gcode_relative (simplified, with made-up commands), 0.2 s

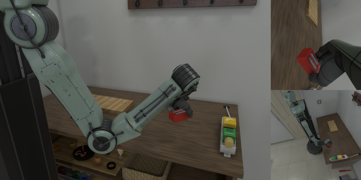R 468 340 942, 37 43 -83, -76 65 0, 39, tips 20 27 148, 30 86 150, 8 86 150, -14 52 67. Base. Camera 583 -467 1347, -36 86 -36, 93 38 -3

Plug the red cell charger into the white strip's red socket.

G91 G1 X0.0 Y0.0 Z0.0 A0.0 B0.0 C0.0 S24.6
M100 (thumb) -1.5 0.0 0.0
M100 (base) 49.8 0.0 0.0
